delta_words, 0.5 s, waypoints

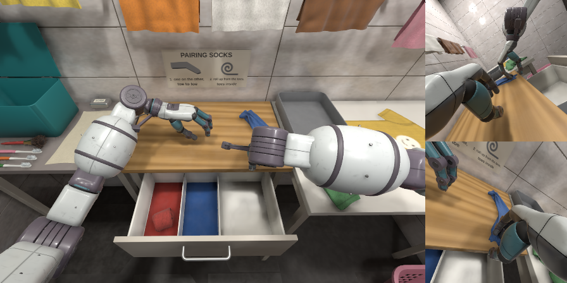R 148 547 405, 1 100 3, 34 -4 94, 36, tips 21 30 153, 30 86 155, 7 86 155. L -47 510 499, 50 86 0, -86 50 0, 36, tips 21 -30 153, 30 -86 154, 6 -86 154. Base. Head 0 48. Camera 1409, 0 74 67, 100 0 0

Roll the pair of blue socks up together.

R down 6 near 19 tipaway 13 ccw 3 tipright 5 close 2t500500500i500499500m499499500 L right 0 open 1t500500500i500500500m500500500 B500500500 E500499
